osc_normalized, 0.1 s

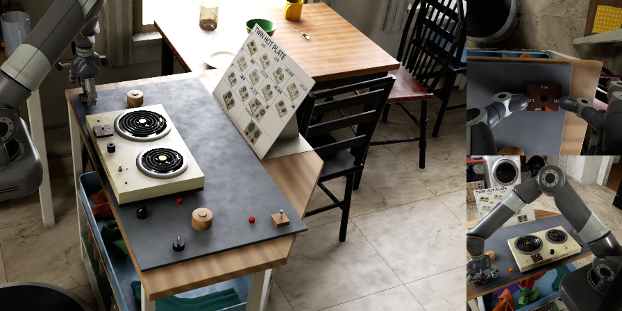R 425 449 880, 0 5 -100, 7 100 5, 46, tips 0 -37 159, 30 109 170, 0 33 161, -30 106 171. Base. Camera -41 -1405 2050, 40 70 -59, 89 -45 8

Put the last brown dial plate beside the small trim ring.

[0.000, 0.000, 0.031, 0.000, 0.000, 0.000, 0.59, 0.000, 0.000, 0.000, 0.000, -0.007, 0.006, 0.000, 0.000, 0.000, 0.000, 0.000, 0.000, 0.000, 0.000, 0.000]
